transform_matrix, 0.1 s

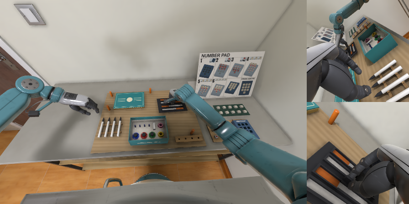R 563 -154 839, 0 0 -100, 100 0 0, 1, tips 15 38 124, 24 54 125, 6 55 124. L 436 275 953, 2 -20 -98, -7 98 -20, 17, tips 15 -25 125, 15 -70 125, 6 -43 74. Base. Camera 132 -5 1392, 62 -4 -78, -6 -100 0
right matrix: 0.002 1.000 0.000 0.563 1.000 -0.002 -0.004 -0.154 -0.004 0.000 -1.000 0.839; gripper: 0.001; thumb: 0.015 0.038 0.124; index: 0.024 0.054 0.125; middle: 0.006 0.055 0.124
left matrix: -0.998 -0.066 0.015 0.436 -0.068 0.978 -0.197 0.275 -0.002 -0.197 -0.980 0.953; gripper: 0.017; thumb: 0.015 -0.025 0.125; index: 0.015 -0.070 0.125; middle: 0.006 -0.043 0.074
base: 0.000 0.000 0.000

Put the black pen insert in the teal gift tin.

right matrix: 0.001 1.000 -0.001 0.553 1.000 -0.001 -0.004 -0.145 -0.004 -0.001 -1.000 0.869; gripper: 0.000; thumb: 0.016 0.053 0.119; index: 0.022 0.046 0.122; middle: 0.006 0.050 0.122
left thumb: 0.015 -0.025 0.124; index: 0.015 -0.069 0.125
